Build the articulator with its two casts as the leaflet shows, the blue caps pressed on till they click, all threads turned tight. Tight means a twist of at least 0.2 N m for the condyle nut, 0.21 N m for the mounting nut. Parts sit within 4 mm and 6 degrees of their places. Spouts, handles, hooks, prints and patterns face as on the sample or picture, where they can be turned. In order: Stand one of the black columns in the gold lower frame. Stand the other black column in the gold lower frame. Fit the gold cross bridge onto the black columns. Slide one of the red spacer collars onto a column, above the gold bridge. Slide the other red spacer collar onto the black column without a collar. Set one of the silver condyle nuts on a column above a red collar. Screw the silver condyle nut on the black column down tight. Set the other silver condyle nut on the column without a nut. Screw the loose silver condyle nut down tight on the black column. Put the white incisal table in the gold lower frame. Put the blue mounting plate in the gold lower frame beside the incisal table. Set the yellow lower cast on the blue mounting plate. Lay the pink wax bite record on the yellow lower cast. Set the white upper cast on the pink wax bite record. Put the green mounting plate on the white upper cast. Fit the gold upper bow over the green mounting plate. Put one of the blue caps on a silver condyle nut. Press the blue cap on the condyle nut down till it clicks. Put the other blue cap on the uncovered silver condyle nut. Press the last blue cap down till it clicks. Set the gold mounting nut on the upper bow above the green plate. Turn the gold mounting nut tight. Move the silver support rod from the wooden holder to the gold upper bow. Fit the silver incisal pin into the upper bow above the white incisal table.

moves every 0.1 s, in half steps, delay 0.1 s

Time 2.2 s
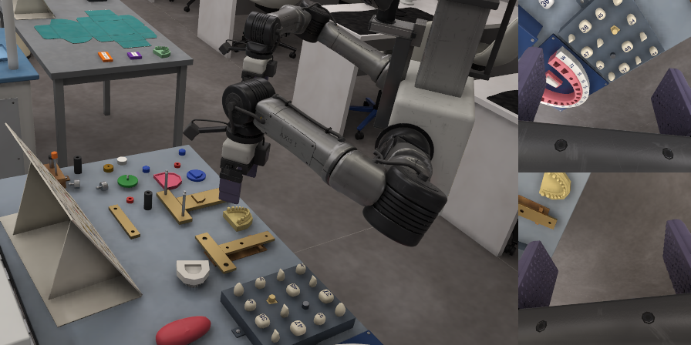C531 R513657605500600500526500596094e548624678 L510653485500600500527500596094e575621438

B549449590
B546447589
B542445589
B537444587
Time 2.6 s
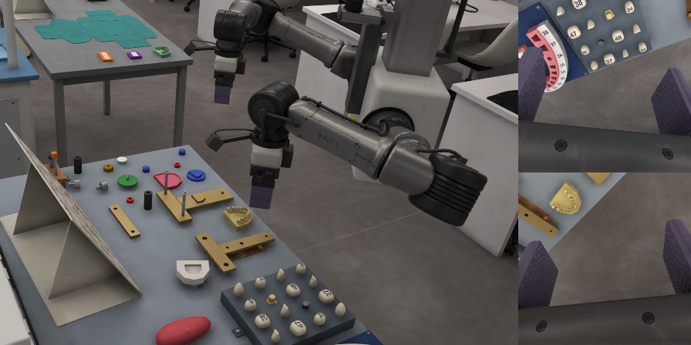C531 R492658601500600500498500600094e501624680 L524653485500600500498500600094e603621460

B532443586
B527443584
B523445581
B519448578
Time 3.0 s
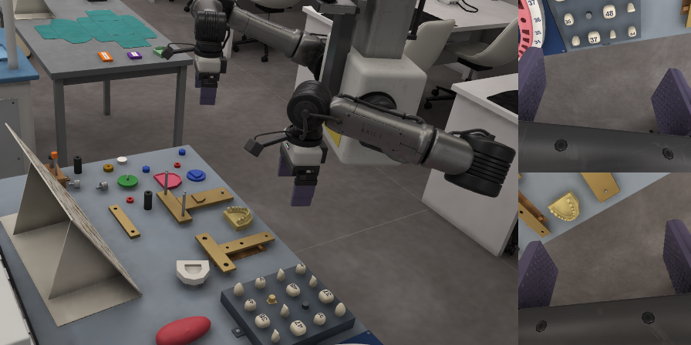C531 R483657596500600500476500597094e479624677 L539653490500600500476500597094e619621480

B514450574
B510453571
B507458566
B504462561
